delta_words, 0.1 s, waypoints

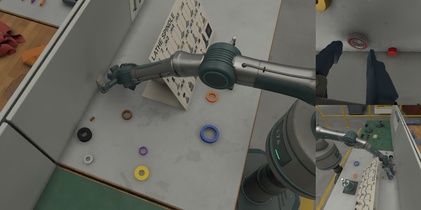R -207 1079 709, -43 76 49, -77 -2 -64, 64. Base. Camera 1116, 0 89 46, 100 -1 0

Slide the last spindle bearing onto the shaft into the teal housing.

R left 1 down 2 away 1 tipaway 0 B500500500
